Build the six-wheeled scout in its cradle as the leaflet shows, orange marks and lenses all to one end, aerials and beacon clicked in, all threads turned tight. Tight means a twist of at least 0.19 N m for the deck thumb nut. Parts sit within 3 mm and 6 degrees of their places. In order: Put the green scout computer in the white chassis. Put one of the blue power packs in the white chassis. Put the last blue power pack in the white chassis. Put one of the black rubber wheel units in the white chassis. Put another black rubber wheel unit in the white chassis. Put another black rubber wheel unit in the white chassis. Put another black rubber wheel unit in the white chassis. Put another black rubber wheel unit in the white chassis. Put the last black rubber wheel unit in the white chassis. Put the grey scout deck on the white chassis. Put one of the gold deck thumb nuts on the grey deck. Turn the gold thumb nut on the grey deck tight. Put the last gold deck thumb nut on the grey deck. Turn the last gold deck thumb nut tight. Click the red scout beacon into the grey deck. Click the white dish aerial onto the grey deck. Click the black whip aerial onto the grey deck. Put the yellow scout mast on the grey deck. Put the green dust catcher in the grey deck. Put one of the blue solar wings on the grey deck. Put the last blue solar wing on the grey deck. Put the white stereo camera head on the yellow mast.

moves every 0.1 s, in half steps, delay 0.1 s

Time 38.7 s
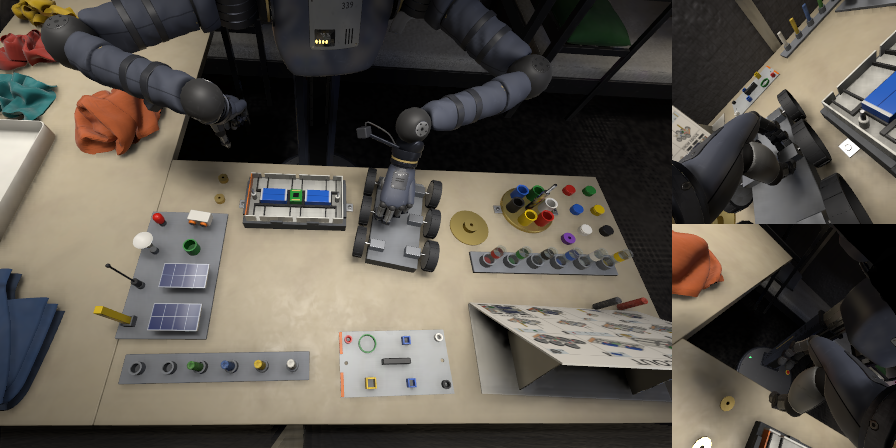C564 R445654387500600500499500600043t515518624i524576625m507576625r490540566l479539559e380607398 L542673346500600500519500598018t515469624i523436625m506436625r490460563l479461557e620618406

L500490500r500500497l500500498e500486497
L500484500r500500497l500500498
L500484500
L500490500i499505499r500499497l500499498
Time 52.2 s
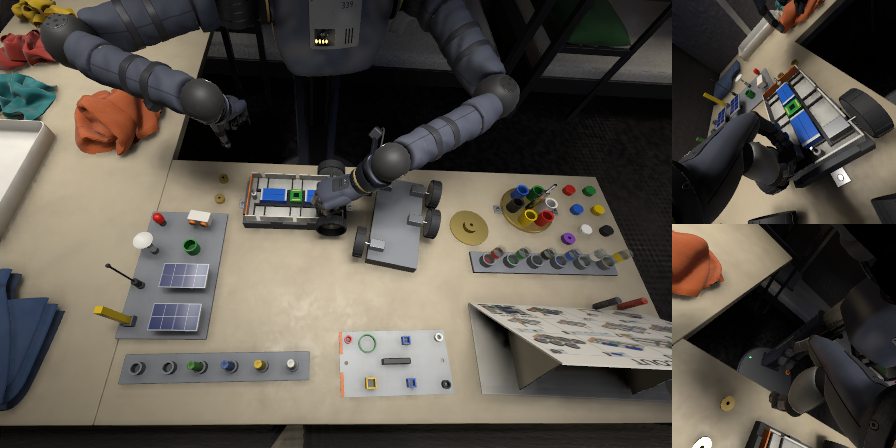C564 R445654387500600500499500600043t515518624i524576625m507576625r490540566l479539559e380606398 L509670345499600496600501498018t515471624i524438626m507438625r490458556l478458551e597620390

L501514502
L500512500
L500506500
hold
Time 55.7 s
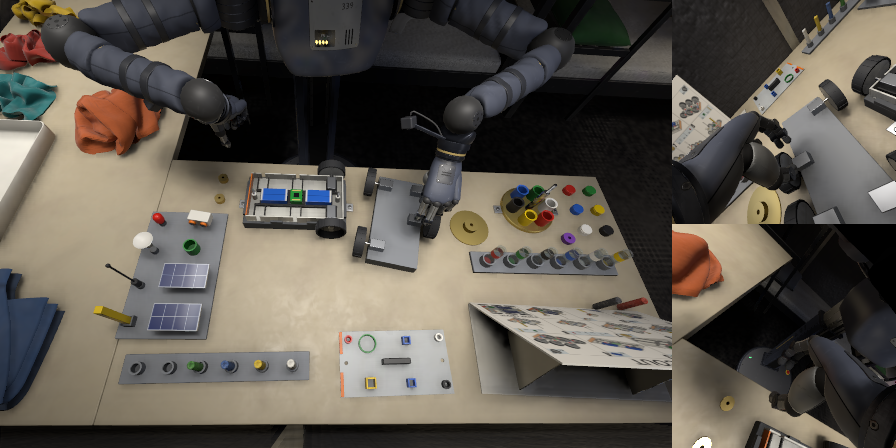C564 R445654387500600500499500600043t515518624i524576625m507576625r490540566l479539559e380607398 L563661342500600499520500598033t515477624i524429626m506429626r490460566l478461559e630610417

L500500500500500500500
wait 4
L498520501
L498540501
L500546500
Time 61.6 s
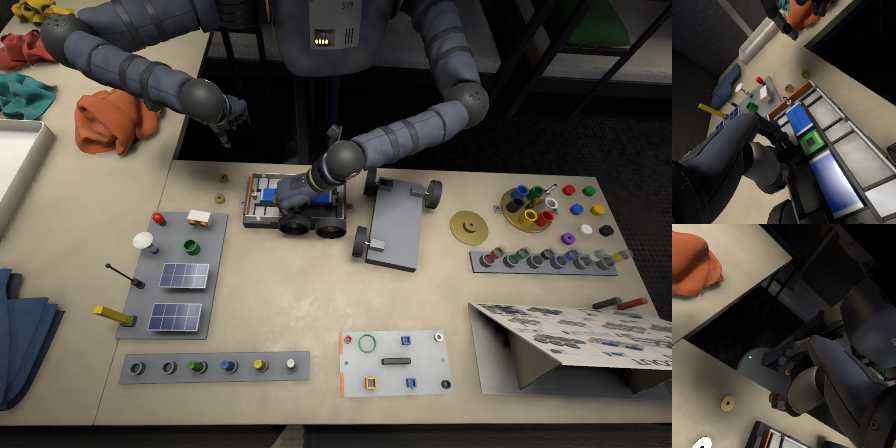C564 R445654387500600500499500600043t515518624i524576625m507576625r490540566l479539559e380606398 L487670346500600497600500499018t514470624i523438625m506437625r490457556l478458551e580621384

L500512500
L500512500
hold
hold
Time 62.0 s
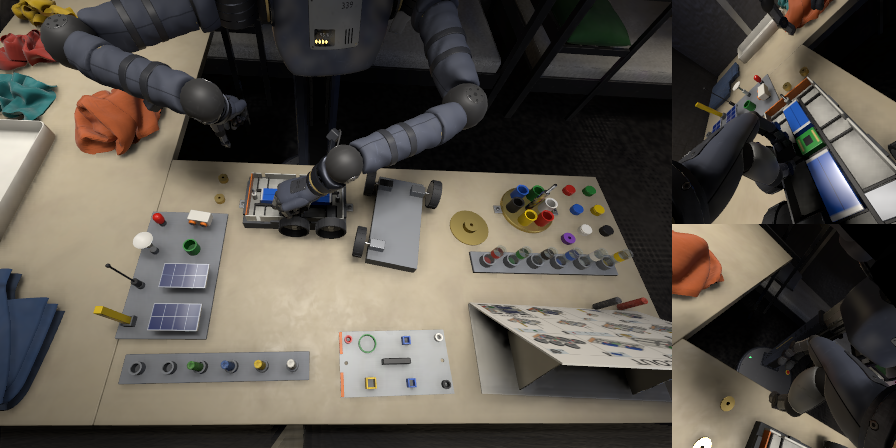C564 R445654387500600500499500600043t515518624i524576625m507576625r490540566l479539559e380606398 L487673346500600497600500499018t514470624i523438625m506437625r490457556l478458551e579622384

hold
hold
hold
Lt500495499i500503499m500502499
Lt501500500i500501500m500501500
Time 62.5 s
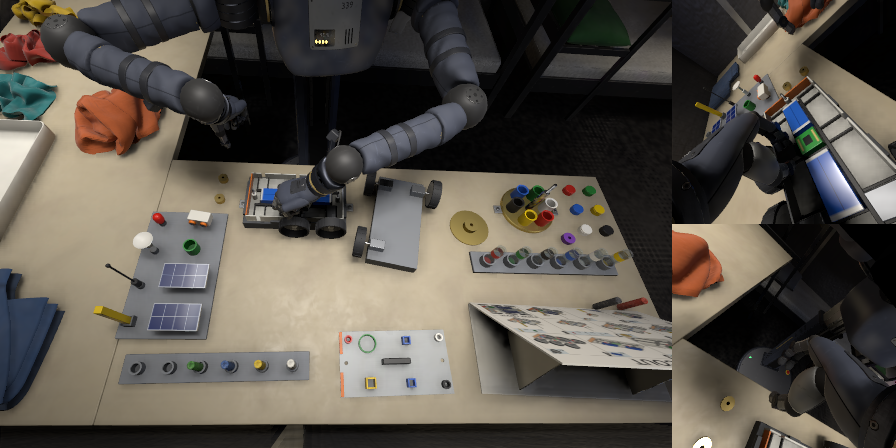C564 R445654387500600500499500600043t515518624i524576625m507576625r490540566l479539559e380606398 L487673346500600497600500499018t514470624i523438625m506437625r490457556l478458551e579622384

Lt500502500i500498500m500499500
L501496502t500503500i500497500m500497500
L501490502
L500482500t500501500
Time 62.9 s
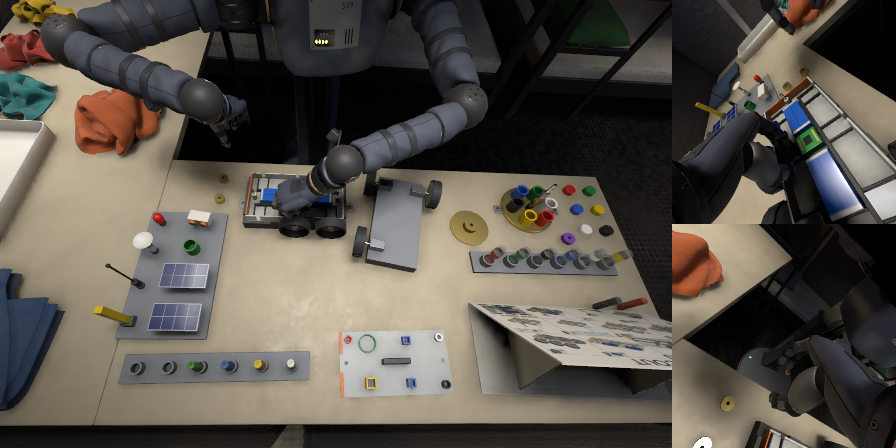C564 R445654387500600500499500600043t515518624i524576625m507576625r490540566l479539559e380606398 L487672346500600497600500499024t515473624i523435626m506434625r490457556l478458551e580621384

L498478501i500498500m500499500r500502503l500501501
L503472503500502500500r500502506l501502505
L523462507500514500500r500501505l500502504
L548454512500530500500t500504500i500496500m500496500r500500503l501502504
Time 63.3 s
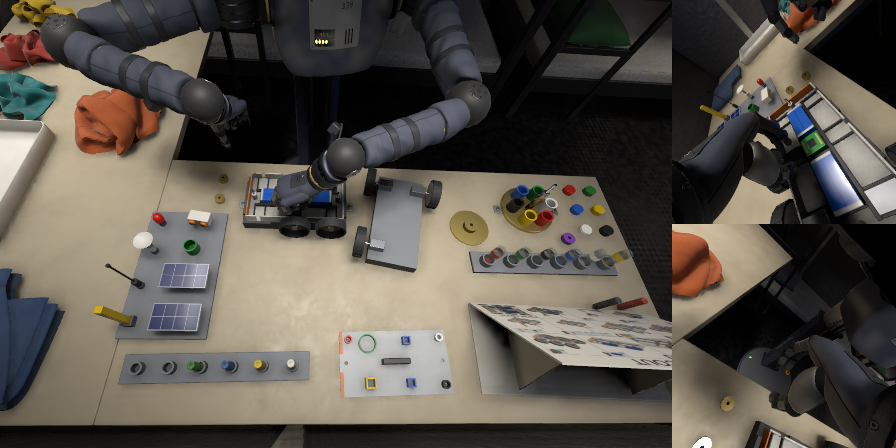C564 R445654387500600500499500600043t515518624i524576625m507576625r490540566l479539559e380606398 L489665346500600497600500495026t515473624i523433626m506433625r490459561l478460555e581619383

L571460518501544502500r500500502l501502503
L585470519503552500500l501501503e536492510
L589480518502556499500r500500502e534490511
L587484520502556499500r500500502e532490511
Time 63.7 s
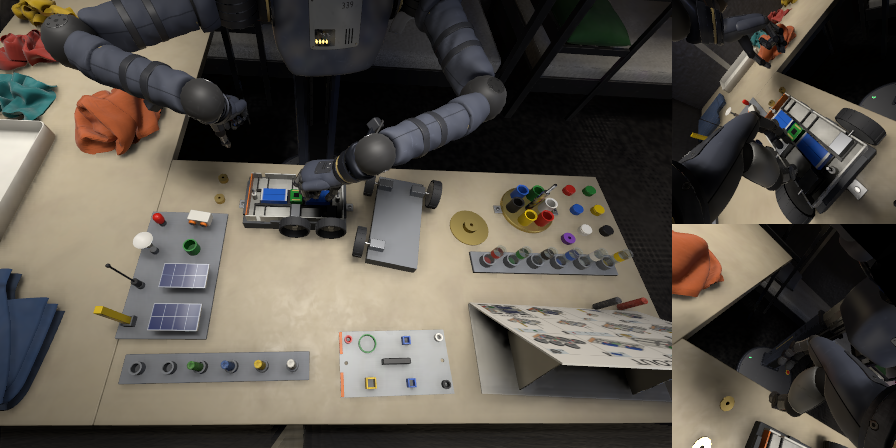C564 R445654387500600500499500600043t515518624i524576625m507576625r490540566l479539559e380606398 L506658350498600497591500459033t514477624i523429626m506430625r490459563l479462558e589617386

L589488521502556499500r500500502l500499501
L590490520502556499500r500500502
L590492520503558497500l500499501
L589494521502558496500
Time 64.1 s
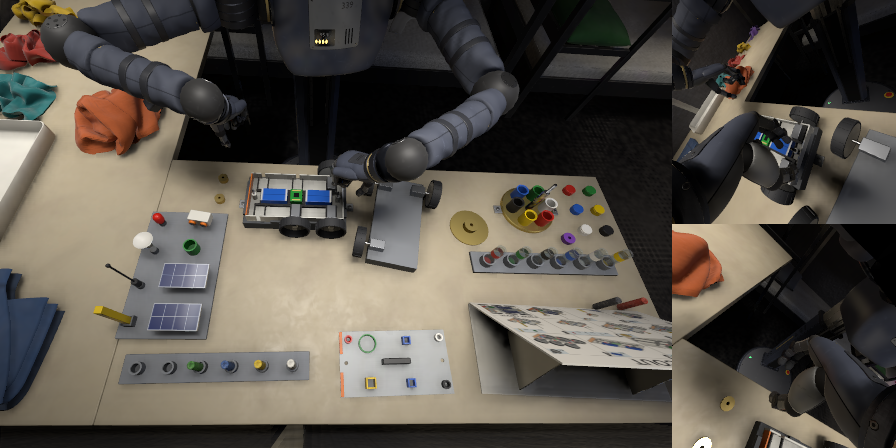C564 R445654387500600500499500600043t515518624i524576625m507576625r490540566l479539559e380606398 L525656355498600499566500425033t514477624i523429626m506430625r490459565l478461559e595616388

L587498520500556497500e525480508
L587500520502556499500e530460509
L590502520503556497500e532446511
L590504520502556496500e531440513
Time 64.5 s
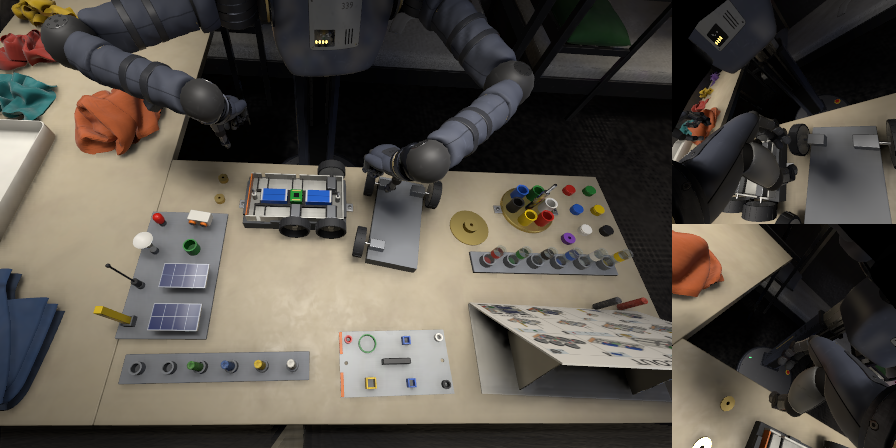C564 R445654387500600500499500600043t515518624i524576625m507576625r490540566l479539559e380607398 L544656359498600500530500405033t514477624i523429626m506430625r490459566l478461559e602608390

L587506520500556497500e527446514
Re500494500 L581510517500552497500e525452516
L567514516500544497500e518460513
L554518513502534499500e514470512
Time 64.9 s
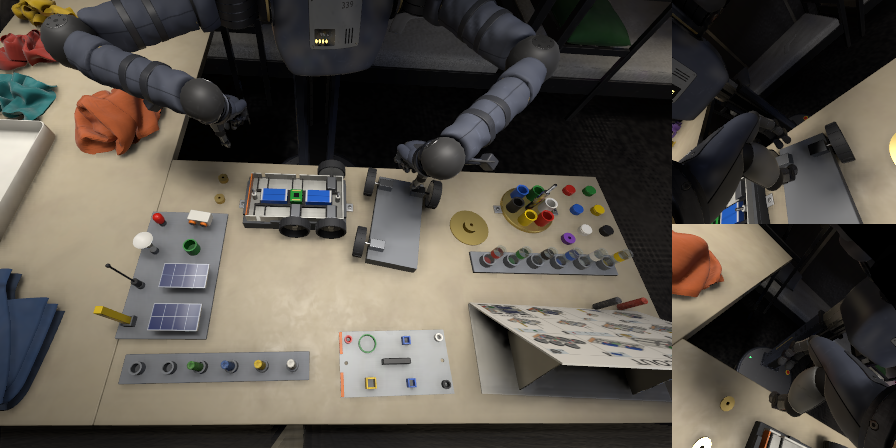C564 R445654388500600500499500600043t515518624i524576625m507576625r490540566l479539559e380607398 L561658363500600500492500400033t514477624i523429626m506430625r490459566l478461559e608598394

L537518508502522499500e509482508
L521518504499512498500e507494505
L507512502499506498500e499498498
hold
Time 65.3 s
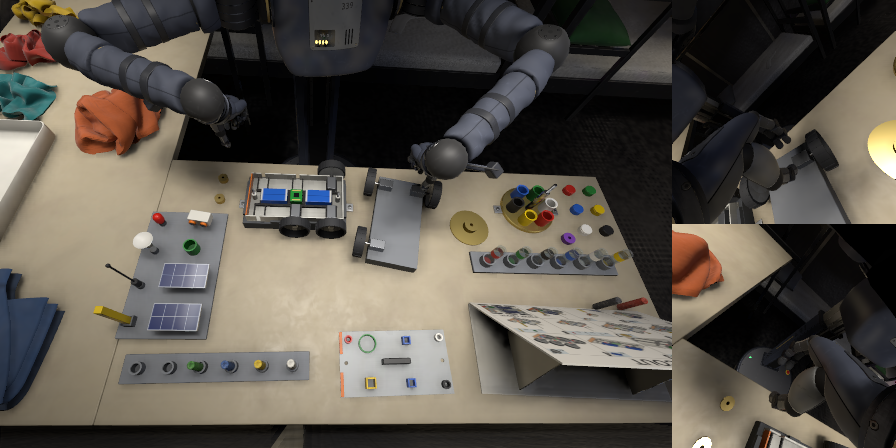C564 R445654387500600500499500600043t515518624i524576625m507576625r490540566l479539559e380606398 L567661364500600500480500402033t514477624i523429626m506430625r490459566l478461559e609595395

hold
hold
hold
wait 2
L500520500
